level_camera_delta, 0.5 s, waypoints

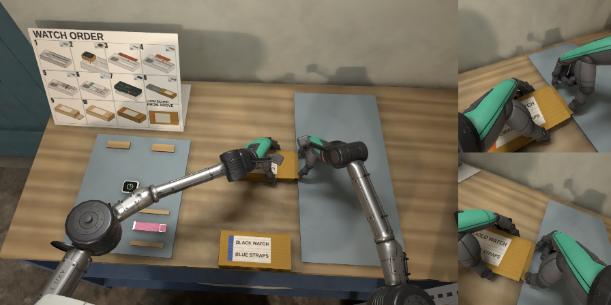R 189 873 426, -35 92 -16, 12 21 97, 33, tips 12 14 124, 15 80 125, 6 44 74, -10 40 66, -22 39 59. L 116 878 431, 47 88 -7, -15 0 -99, 85, tips 15 8 124, 21 -93 126, 4 -92 126, -13 -91 122, -28 -95 107. Base. Camera 907, -2 88 47, 100 2 0

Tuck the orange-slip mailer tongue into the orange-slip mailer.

R499498499487499503498t503499500i502496500m500500500r500500500l500500500 L503501499499501499485t498461501i501518500m501511499r501506500l500502501 B500500500
